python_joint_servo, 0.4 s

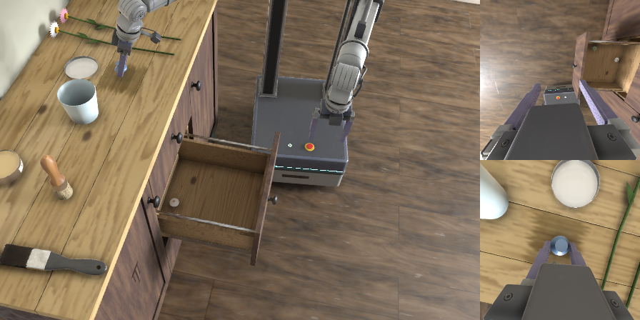R joints 41 132 132 -13 -78 49, 557 -674 632, 1 -29 -96, -100 -3 0, 37. L joints -16 165 171 0 -90 16, 760 -28 622, 0 0 -100, 0 -100 0, 80. Torso joints 787. Camera 1604 -252 1664, -58 -2 -82, -8 100 3
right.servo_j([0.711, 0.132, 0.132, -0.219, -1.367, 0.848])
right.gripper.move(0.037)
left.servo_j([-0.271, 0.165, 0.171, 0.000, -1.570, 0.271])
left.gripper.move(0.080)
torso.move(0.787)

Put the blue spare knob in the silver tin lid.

right.servo_j([0.825, 0.160, 0.160, -0.197, -1.342, 0.734])
right.gripper.move(0.022)
